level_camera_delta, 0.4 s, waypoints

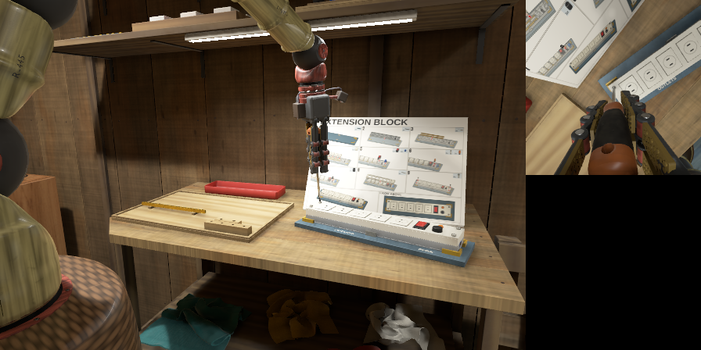R 135 173 909, 8 99 8, 31 5 -95, 27. Base. Camera 1130, 0 21 98, 100 2 0

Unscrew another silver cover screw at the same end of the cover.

R500493499500493500473 B500500500
